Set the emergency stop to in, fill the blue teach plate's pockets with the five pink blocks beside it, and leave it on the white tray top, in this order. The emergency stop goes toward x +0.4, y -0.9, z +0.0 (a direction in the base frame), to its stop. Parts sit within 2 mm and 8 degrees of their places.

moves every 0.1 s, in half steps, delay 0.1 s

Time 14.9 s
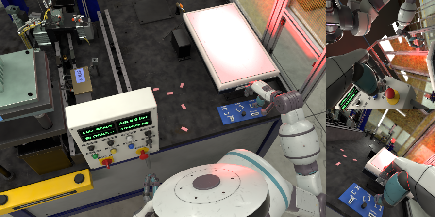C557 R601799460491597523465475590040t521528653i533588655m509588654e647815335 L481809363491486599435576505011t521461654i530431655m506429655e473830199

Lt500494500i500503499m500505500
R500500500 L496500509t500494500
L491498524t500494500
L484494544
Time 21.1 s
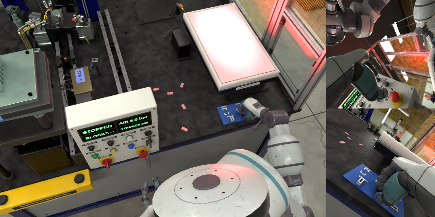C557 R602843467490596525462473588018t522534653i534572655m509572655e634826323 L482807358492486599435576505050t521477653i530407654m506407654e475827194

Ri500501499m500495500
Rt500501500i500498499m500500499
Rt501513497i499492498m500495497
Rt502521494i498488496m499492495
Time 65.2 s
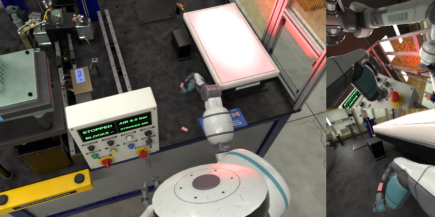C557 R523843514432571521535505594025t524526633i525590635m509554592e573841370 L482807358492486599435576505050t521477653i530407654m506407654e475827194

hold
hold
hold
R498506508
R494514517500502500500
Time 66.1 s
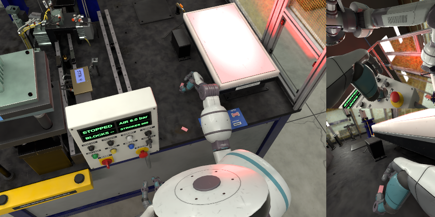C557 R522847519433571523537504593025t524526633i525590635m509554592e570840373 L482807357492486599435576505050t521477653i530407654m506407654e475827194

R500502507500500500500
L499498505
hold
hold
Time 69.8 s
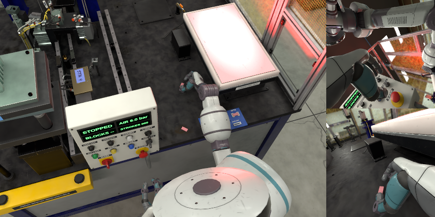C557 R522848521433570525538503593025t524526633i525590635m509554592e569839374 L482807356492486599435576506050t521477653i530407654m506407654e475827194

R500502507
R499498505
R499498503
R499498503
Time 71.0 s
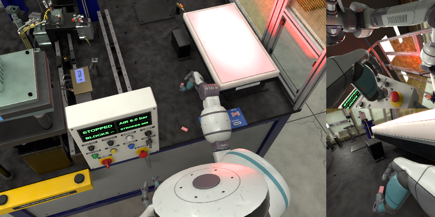C557 R522845519433570525538504593025t524526633i525590635m509554592e570840372 L482807358492486599435576505050t521477653i530407654m506407654e475827194

R502496480
R501500490
R501504497
hold
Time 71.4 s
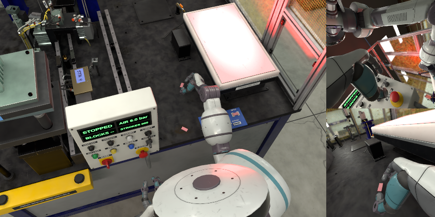C557 R523844515433571524538504592025t524526633i525590635m509554592e570841369 L482807358492486599435576505050t521477653i530407654m506407654e475827194

hold
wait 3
R500504500
hold
hold
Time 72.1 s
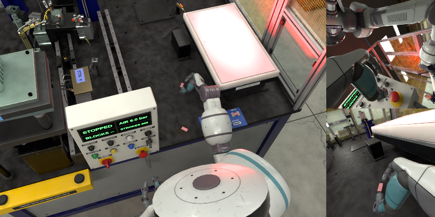C557 R523844515433571524538504593025t524526633i525590635m509554592e570841369 L482807358492486599435576505050t521477653i530407654m506407654e475827194

hold
R500508507
R496516516
R493526527
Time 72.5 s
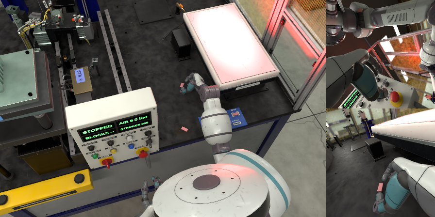C557 R523844515433571524538504593025t524526633i525590635m509554592e570841369 L482807358492486599435576505050t521477653i530407654m506407654e475827194

R491532533
R494532526
R496534514
R498526508
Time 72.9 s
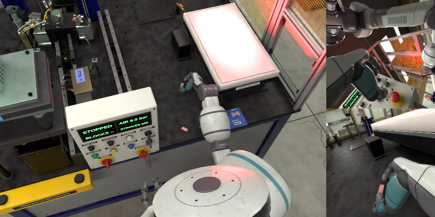C557 R522850520433571523537505593025t524526633i525590635m509554592e569839373 L482807357492486599435576505050t521477653i530407654m506407654e475827194

R499510505
hold
Rm500500501
Ri499502501
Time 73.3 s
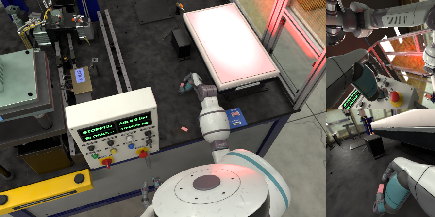C557 R521851522433571524538504593025t524526633i525589635m509554592e569840373 L482807358492486599435576505050t521477653i530407654m506407654e475827194

Rt500502500i500499501
Rt500505500i500496501
Ri500496501
Rt500504500i500495501
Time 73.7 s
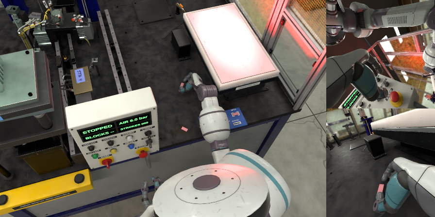C557 R522851522434571524538504593021t524529634i525588635m509554593e569840373 L482807358492486599435576505050t521477653i530407654m506407654e475827194

Ri500495500
Rt500502500i500495500
Rt500502500i501495500
Rt500503499i501495500
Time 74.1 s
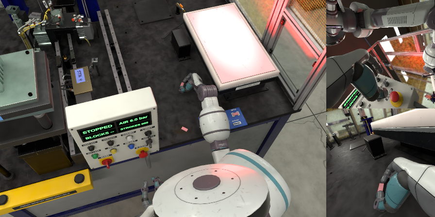C557 R522851522434571524538504593015t524532634i526582635m509554593e569840373 L482807358492486599435576505050t521477653i530407654m506407654e475827194

Ri501495500
R499508498t500500499i500499499m500500499
Rt500502498i500498498m500499496
hold
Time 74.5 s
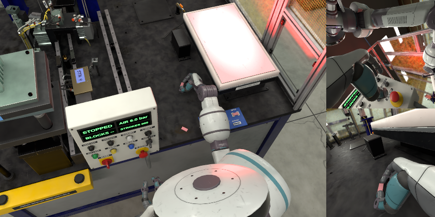C557 R522851522434571524538504593014t524533633i526580635m508554593e569840373 L482807358492486599435576505050t521477653i530407654m506407654e475827194

Rt500504499i500496499m500499496
R499504498m500500496
R499500498
R499494498m500500496
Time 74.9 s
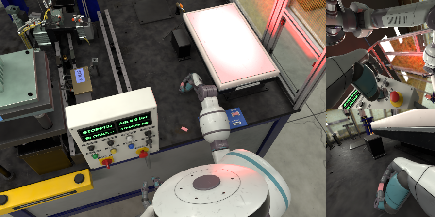C557 R522851522434571524538504593014t524533634i526581635m508554588e569840373 L482807358492486599435576505050t521477653i530407654m506407654e475827194

R499484498
R500466500t500502499i501496499m500500496
R500456500i501497499m500501498
R500460500m500501500
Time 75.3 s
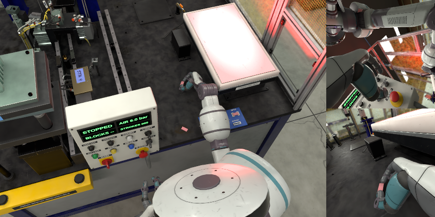C557 R522848521433571524538504592013t524533634i526581636m508554584e569839374 L482807358492486599435576505050t521477653i530407654m506407654e475827194

R500472500
Rm500500502
hold
R500502500
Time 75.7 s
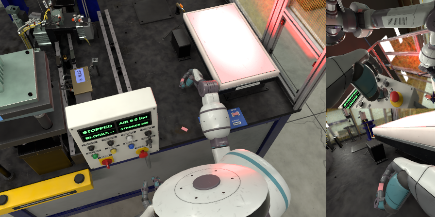C557 R521842521433571524538504592014t524533634i526581636m508554585e568839375 L482807358492486599435576505050t521477653i530407654m506407654e475827194

R500500500
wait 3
R500500500
hold
hold
R503494489497496495500
R506488474497488490500
R513476446494474481500
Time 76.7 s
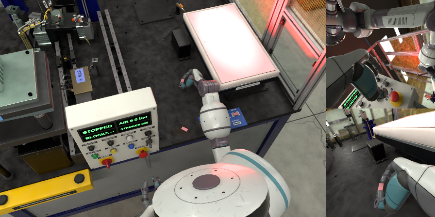C557 R522841520434572522536505593014t524533634i526581636m508554585e569839376 L482807358492486599435576505050t521477653i530407654m506407654e475827194

R520468422490462471500
R532456410491452464500i500496498
R538454409492446461500m500500499
R545454417495444459500m500500498
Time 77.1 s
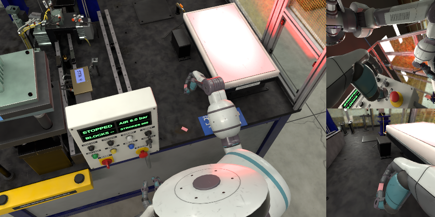C557 R526835504448585503512504599014t524533634i526581636m508554585e584837377 L482807358492486599435576505050t521477653i530407654m506407654e475827194

R549458424498442460500t501503499i501495498
R555462431500440461500t500503499m500501498
R562468439503440461500m500501498
R567474443506440467500
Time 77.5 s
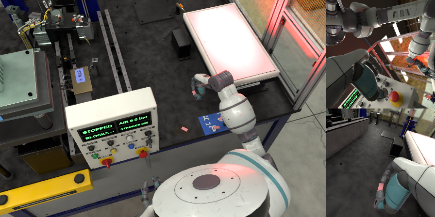C557 R537827488477597489474505596014t525533634i526580635m508555583e608828381 L482807358492486599435576505050t521477653i530407654m506407654e475827194

R569480447510440469500
R571488450512438472500
R572494452513436474500e585456475
R574504453515436478500
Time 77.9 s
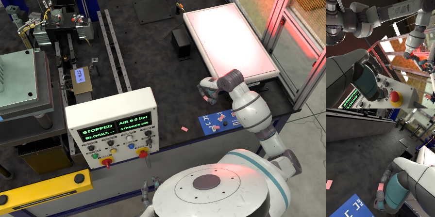C557 R552824477503600493438507578014t525533634i526580635m508555582e628816381 L482807358492486599435576505050t521477653i530407654m506407654e475827194

R575512455517436481500
R575518455517436486500
R577524454517436490500
R575532455518436492500e552482422
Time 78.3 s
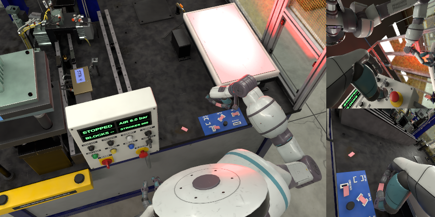C557 R565826470515599508414509550014t525533634i526580635m508555582e643810371 L482807358492486599435576505050t521477653i530407654m506407654e474827194

R574538456517436493500e544484424
R572542457514438497500e537484428
R571544459513440499500e534482434
R563548462512446500500e527484443
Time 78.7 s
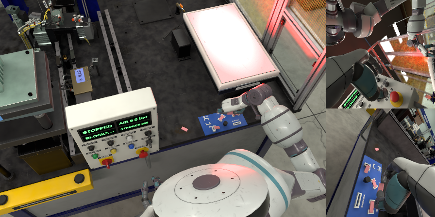C557 R581834460510595528401509504014t525533634i526580635m508555582e652806355 L482807358492486599435576505050t521477653i530407654m506407654e475827194

R551546468509454499500e520486459
R534536478506470499500
R519530489502484499500
R507520496i500496498
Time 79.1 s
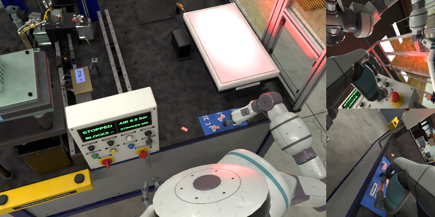C557 R590842455501593537403510477014t525533634i526580635m508555582e657804345 L482807358492486599435576505050t521477653i530407654m506407654e475827194

R502510499499498498500t500502499i500497499m500500501
R500504500m500499502
Rm500499503
hold
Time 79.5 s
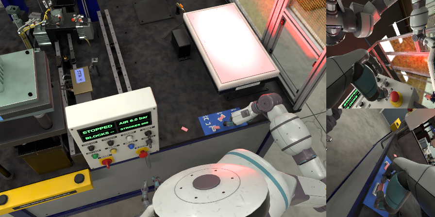C557 R591844455501593536404511475014t525533634i526580636m508555583e657804344 L482807358492486599435576505050t521477653i530407654m506407654e475827194

hold
R500506504
R500510507501502497500
R499514505
R498510504501500497500
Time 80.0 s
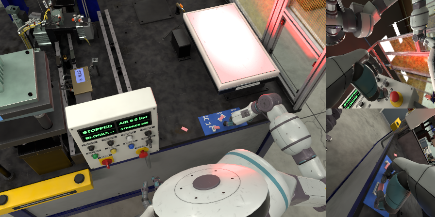C557 R591845455502593536404511476014t525533634i526580636m508554585e656804345 L482807358492486599435576505050t521477653i530407654m506407654e475827194

R498508501
R496504500500500500500
R496504500500502504500
R497504499503502510500
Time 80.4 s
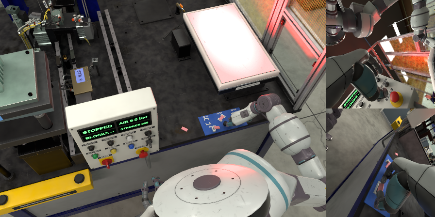C557 R591846456502593536404512475014t525533634i526580635m508554585e656804345 L482807358492486599435576505050t521477653i530407654m506407654e475827194

R500504500504504516500t500503498i501497498m500500499
R502504499507504521500i501496498
R503502498518502520500m500501498
R503504494530502515500
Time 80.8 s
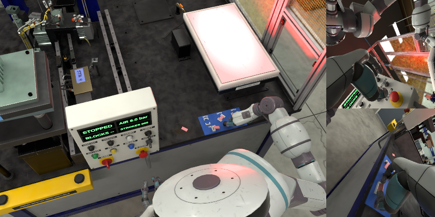C557 R590847456493592539403503477014t525533634i526580635m508554584e654808340 L482807358492486599435576505050t521477653i530407654m506407654e475827194

R504504491536502511500t500503498m500500498
R504504491539500512500
R504506491539500512500
R502506492536500511500
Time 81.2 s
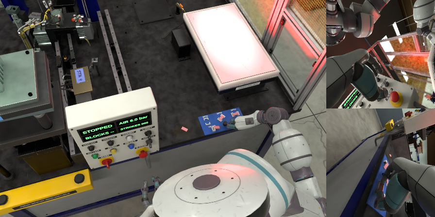C557 R590847455485580559403498478014t524533634i526580635m508555582e647815325 L482807358492486599435576505050t521477653i530407654m506407654e475827194

R501506495524500505500
R501504497510500501500
R500504500
hold
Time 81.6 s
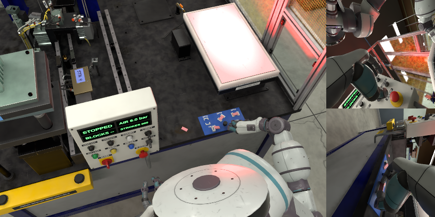C557 R591846455482567572403498477014t524533634i526581635m508555582e640820316 L482807357492486599435576505050t521477653i530407654m506407654e475827194

hold
hold
R501506497506500503500
R501506495515500505500
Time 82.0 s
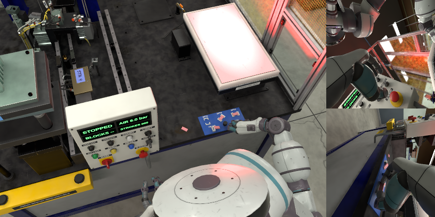C557 R591846455482567572403498478014t524533634i526581635m508555582e640820315 L482807358492486599435576505050t521477653i530407654m506407654e475827194

R501506495514500504500
hold
hold
hold
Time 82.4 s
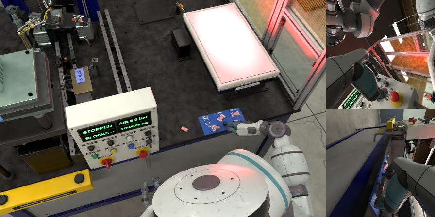C557 R591846454480561577403497478014t525533634i526581635m508555582e636822311 L482807357492486599435576505050t521477653i530407654m506407654e475827194

hold
Rt500501499i500498499
Rt499500500i500499500
Rt500499500i500501500
hold
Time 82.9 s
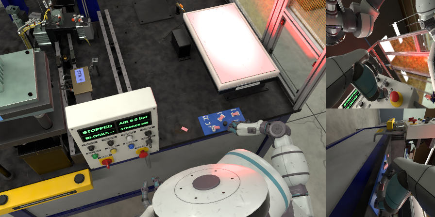C557 R591846454480561577403497478014t524533634i526581635m508555582e636822311 L482807358492486599435576505050t521477653i530407654m506407654e475827194

Rt501498500i500502500
Rt500498500i500502500
Rt500497500i499505500
Rt500498500
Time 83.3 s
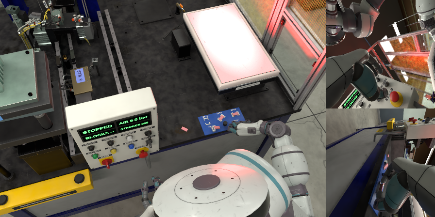C557 R591847454480561577403497478016t525531634i526582635m508555582e636822311 L482807358492486599435576505050t521477653i530407654m506407654e475827194

Ri499505501
Rm500500503
R498496501497500499500i500501500m500500504e499502505
R500490500495500499500i500499500
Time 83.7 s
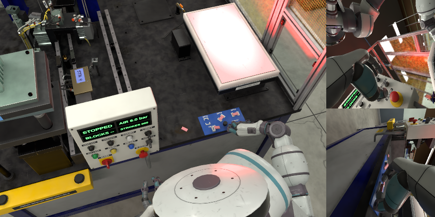C557 R591847454480561577403497477021t525529634i525587635m508555582e636822311 L482807358492486599435576505050t521477653i530407654m506407654e475827194

R492476498489496497500t499504500i500496500m500500509
R481462495483492494500t500505499i501495500
R454456492477484492500t500502499i500499499
R422458492476474491500t500503499i500498499m500500498
